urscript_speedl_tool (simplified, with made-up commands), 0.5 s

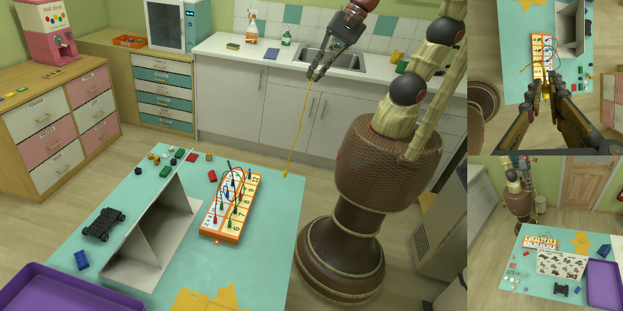R 268 319 860, -43 89 -14, -88 -38 27, 12. Base. Camera 887, 4 60 80, 100 -6 0

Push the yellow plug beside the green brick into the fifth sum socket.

speedl(in_tool([-0.004, 0.002, -0.001, 0.00, 0.00, 0.00]), a=5)
rq_move(255)
set_base([-0.021, 0.044, -0.002])
